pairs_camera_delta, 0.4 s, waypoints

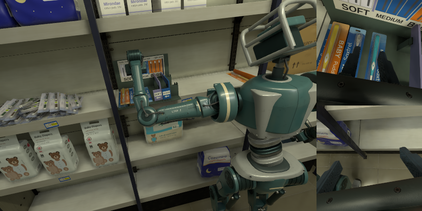R 871 219 1103, -19 40 90, 91 -27 31, 110. L -127 -169 995, -6 32 95, 98 -18 12, 34. Base. Camera 1595, -9 -87 -48

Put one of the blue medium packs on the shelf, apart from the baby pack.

R: position x=+0 y=+0 z=+0 | L: position x=-18 y=+11 z=-1 rotation rx=+0.5 ry=-0.3 rz=+0.3 grip=+1 | base forward=+0 left=+0 turn_left=+0.0
